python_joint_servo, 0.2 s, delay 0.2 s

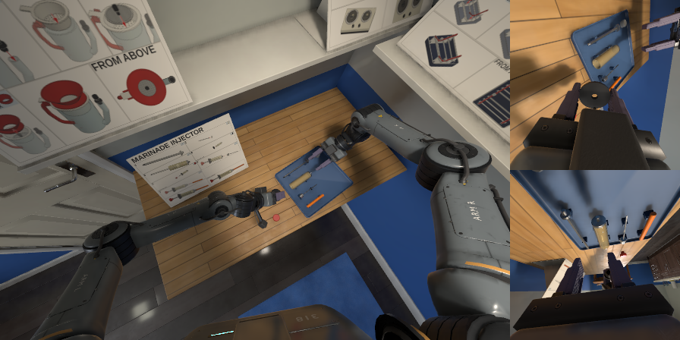R joints 71 41 -107 49 -63 49 -12, 494 -322 128, -21 63 -75, -93 -36 -5, 46. L joints 42 23 -89 96 -20 -26 115, 380 -124 112, 23 -69 -69, -22 -72 65, 53. Torso joints 786. Base. Head -9 69. Camera 215 -8 873, 36 -5 -93, -15 -99 0
right.servo_j([1.234, 0.708, -1.876, 0.851, -1.099, 0.856, -0.215])
right.gripper.move(0.046)
left.servo_j([0.735, 0.407, -1.550, 1.682, -0.354, -0.447, 2.013])
left.gripper.move(0.053)
torso.move(0.786)
base.move(0.000, 0.000, 0.000)
head.move(-0.149, 1.202)

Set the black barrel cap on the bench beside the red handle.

right.servo_j([1.284, 0.668, -1.906, 0.843, -1.060, 0.580, -0.169])
left.servo_j([0.839, 0.298, -1.568, 1.597, -0.675, -0.559, 2.096])
left.gripper.move(0.043)
head.move(-0.148, 1.201)
